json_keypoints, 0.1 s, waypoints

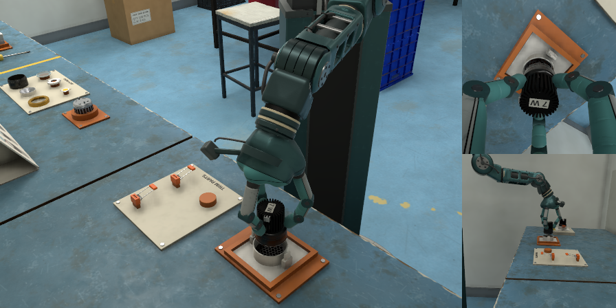R 360 -206 88, -1 0 -100, -70 71 0, 39, tips 0 -27 152, 24 14 152, -24 14 152. Base. Camera 889 -272 555, -84 1 -54, 5 100 -5
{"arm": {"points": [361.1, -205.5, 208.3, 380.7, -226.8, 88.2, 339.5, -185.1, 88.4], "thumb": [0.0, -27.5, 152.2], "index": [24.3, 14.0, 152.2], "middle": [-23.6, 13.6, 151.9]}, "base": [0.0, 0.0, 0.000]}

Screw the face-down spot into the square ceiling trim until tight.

{"arm": {"points": [360.0, -206.5, 205.3, 375.4, -222.2, 85.2, 344.2, -190.7, 85.3], "thumb": [0.0, -3.7, 141.2], "index": [-4.6, -2.9, 135.3], "middle": [4.2, -2.3, 135.1]}, "base": [0.8, 0.0, 0.000]}
